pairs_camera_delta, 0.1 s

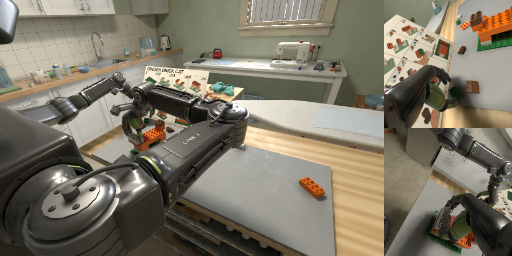R -227 33 736, 4 86 51, -75 -31 58, 57, tips 15 10 124, 25 82 125, 7 82 125, -10 43 56, -22 42 51. L -254 -70 1004, 9 86 50, -100 5 8, 45, tips 15 -17 125, 24 -77 125, 7 -77 125, -10 -40 66, -21 -39 60. Base. Camera 490, -6 -86 -51

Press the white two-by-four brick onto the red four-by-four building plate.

R: position x=+1 y=+11 z=+6 rotation rx=-1.0 ry=+0.7 rz=-1.1 grip=-15 thumb thumb_x=+3 thumb_y=+42 thumb_z=-11 index index_x=-2 index_y=-21 index_z=-3 middle middle_x=-1 middle_y=-20 middle_z=-5 ring ring_x=+0 ring_y=+0 ring_z=+0 little little_x=+1 little_y=-1 little_z=+0 | L: position x=+0 y=+0 z=+0 rotation rx=+0.0 ry=+0.0 rz=+0.1 grip=-1 index index_x=+0 index_y=+1 index_z=+0 middle middle_x=+0 middle_y=+0 middle_z=+0 ring ring_x=+0 ring_y=+0 ring_z=+0 little little_x=+0 little_y=+0 little_z=+0 | base forward=+0 left=+0 turn_left=+0.0
